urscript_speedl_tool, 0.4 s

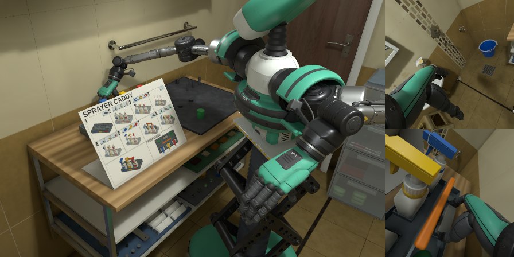R -359 725 1351, 8 100 -3, -63 3 -77, 77, tips 15 2 125, 23 96 127, 6 92 126, -10 43 56, -22 42 51. L 174 462 480, 1 100 0, 93 -1 35, 96, tips 15 12 123, 21 -106 124, 4 -106 125, -12 -107 122, -28 -104 102. Base. Camera 797, 2 52 86, 100 -4 0

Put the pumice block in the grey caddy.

speedl(in_tool([0.000, 0.000, 0.017, 0.01, 0.00, -0.01]), a=5) # right
rq_move(92) # right
set_thumb([-0.003, -0.001, 0.000]) # right
set_index([0.000, 0.000, 0.000]) # right
set_middle([0.000, 0.000, 0.000]) # right
set_ring([0.000, 0.000, 0.000]) # right
set_little([0.000, 0.000, 0.000]) # right
speedl(in_tool([0.000, 0.000, 0.000, 0.00, 0.00, 0.00]), a=5) # left
rq_move(0) # left
set_thumb([0.000, 0.000, 0.000]) # left
set_index([0.000, 0.000, 0.000]) # left
set_middle([0.000, 0.000, 0.000]) # left
set_ring([0.000, 0.000, 0.000]) # left
set_little([0.000, 0.000, 0.000]) # left
set_base([0.000, 0.000, 0.000])
